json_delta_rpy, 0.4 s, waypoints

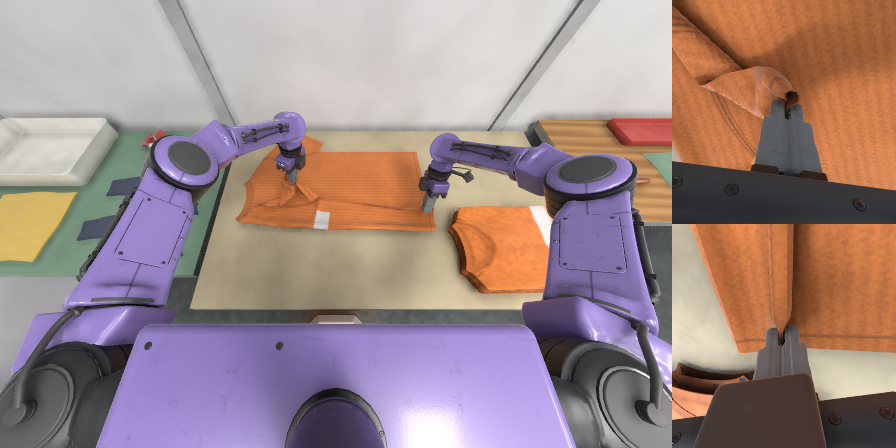R 528 -314 841, -34 0 -94, 94 0 -34, 4. L 633 155 871, -4 12 -99, 88 -47 -9, 3. Base. Head 0 62. Camera 114 0 1501, 47 0 -88, 0 -100 0

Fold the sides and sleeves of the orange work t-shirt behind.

{"right": {"position": {"x": -7.1, "y": 0.1, "z": 5.7}, "rotation": {"roll": 0.0, "pitch": -0.9, "yaw": 0.0}, "grip": 0.00}, "left": {"position": {"x": -17.6, "y": 0.7, "z": 16.3}, "rotation": {"roll": 0.0, "pitch": -0.5, "yaw": 2.8}, "grip": 0.00}, "base": {"forward": -0.1, "left": 0.0, "turn_left": 0.0}, "head": {"pan": -0.1, "tilt": 0.0}}
